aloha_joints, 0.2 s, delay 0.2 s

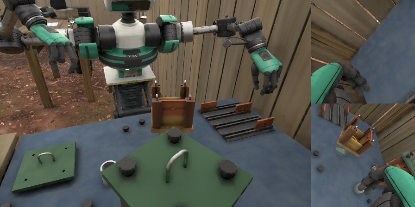R joints 132 89 -89 121 115 -79 -23, 405 -281 294, 13 -7 -99, 54 84 1, 44, tips 15 17 125, 23 76 126, 7 76 125, -10 40 66, -22 39 60. L joints 124 71 -103 99 73 -68 24, 583 382 208, 1 21 -98, -100 5 0, 25, tips 15 -27 125, 24 -66 126, 7 -66 125, -10 -41 66, -21 -39 59. Torso joints 198. Base. Camera 1057 -170 513, -82 26 -51, 30 95 0
[2.163, 1.239, -1.804, 1.731, 1.278, -1.193, 0.424, 0.26, 0.015, -0.027, 0.125, 0.024, -0.066, 0.126, 0.007, -0.066, 0.125, -0.010, -0.041, 0.066, -0.021, -0.039, 0.059, 2.307, 1.560, -1.554, 2.119, 2.010, -1.387, -0.393, 0.46, 0.015, 0.017, 0.125, 0.023, 0.076, 0.126, 0.007, 0.076, 0.125, -0.010, 0.040, 0.066, -0.022, 0.039, 0.060, 0.198, 0.000, 0.000, 0.000]

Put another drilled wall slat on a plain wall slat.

[2.016, 1.335, -1.843, 1.685, 1.200, -1.000, 0.390, 0.26, 0.015, -0.027, 0.125, 0.024, -0.067, 0.126, 0.007, -0.067, 0.125, -0.010, -0.041, 0.065, -0.022, -0.040, 0.059, 2.307, 1.560, -1.554, 2.119, 2.009, -1.387, -0.393, 0.46, 0.015, 0.017, 0.125, 0.023, 0.076, 0.126, 0.007, 0.076, 0.125, -0.010, 0.040, 0.066, -0.021, 0.039, 0.059, 0.198, 0.000, 0.000, 0.000]
